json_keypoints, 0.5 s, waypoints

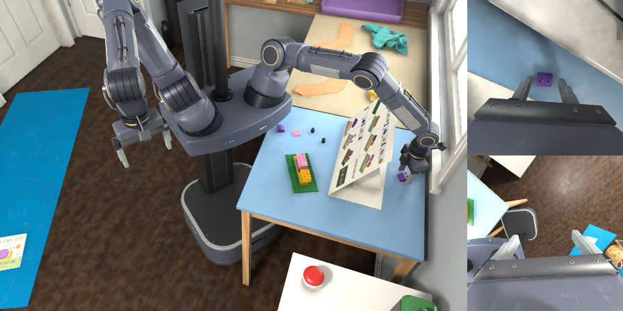R 300 -400 1182, 0 0 -100, 0 -100 0, 110. L 560 465 784, 0 0 -100, 89 -45 0, 56. Base. Camera 965 -506 1886, -57 32 -75, 51 86 -3
{"right": {"points": [300.6, -400.2, 1302.1, 300.4, -335.2, 1182.1, 300.4, -465.2, 1182.1]}, "left": {"points": [559.7, 465.0, 904.2, 593.5, 447.8, 784.3, 525.9, 481.5, 784.2]}, "base": [0.0, 0.0, 0.000]}

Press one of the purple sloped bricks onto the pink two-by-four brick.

{"right": {"points": [300.4, -400.4, 1302.0, 300.2, -335.4, 1182.0, 300.3, -465.4, 1182.1]}, "left": {"points": [559.4, 465.2, 900.3, 568.2, 460.4, 780.3, 550.3, 469.3, 780.3]}, "base": [0.2, 0.1, 0.000]}
